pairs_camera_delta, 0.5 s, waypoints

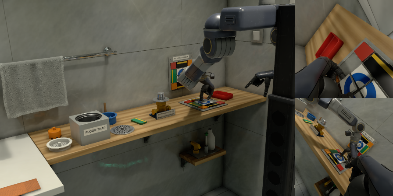R 584 -41 1668, -29 85 43, -84 -45 31, 63, tips 15 -6 125, 15 100 125, 6 44 75, -10 41 66, -21 39 60. L 348 4 1872, -22 92 31, -83 -2 -55, 23, tips 15 -20 124, 15 -70 125, 6 -45 62, -10 -42 56, -22 -42 51. Base. Camera 1400, -5 -96 -29

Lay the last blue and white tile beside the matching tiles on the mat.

R: position x=+0 y=+0 z=+1 grip=-1 thumb thumb_x=+0 thumb_y=+0 thumb_z=+0 index index_x=+0 index_y=-1 index_z=+0 middle middle_x=+0 middle_y=+0 middle_z=+0 ring ring_x=+0 ring_y=+0 ring_z=+0 little little_x=+0 little_y=+0 little_z=+0 | L: position x=-11 y=-14 z=-15 rotation rx=-0.4 ry=+0.1 rz=-0.4 grip=+8 thumb thumb_x=+0 thumb_y=+5 thumb_z=+0 index index_x=+0 index_y=-9 index_z=+0 middle middle_x=+0 middle_y=+1 middle_z=+5 ring ring_x=+0 ring_y=+0 ring_z=+3 little little_x=+0 little_y=+1 little_z=+4 | base forward=+0 left=+0 turn_left=+0.0
